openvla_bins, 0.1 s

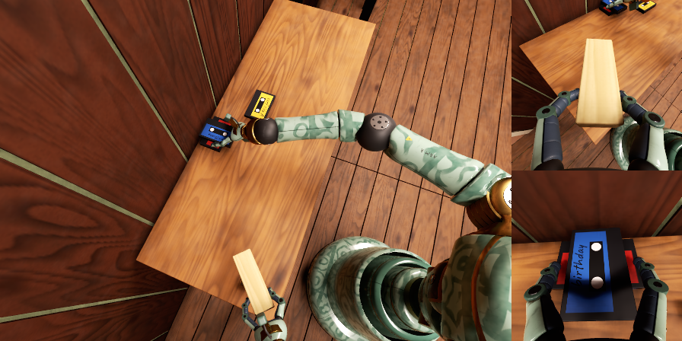R -103 -111 799, -76 -8 65, 37 -87 32, 77, tips 0 -44 97, 0 43 97. L 5 247 539, -29 -43 86, 92 -37 12, 33, tips 0 25 96, 0 -19 96. Camera 730, -2 -35 -93

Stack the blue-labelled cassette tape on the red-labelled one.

133 127 119 128 128 128 235 128 128 128 128 128 128 128 128 128 128 128 128 58 128 128 128 128 128 128
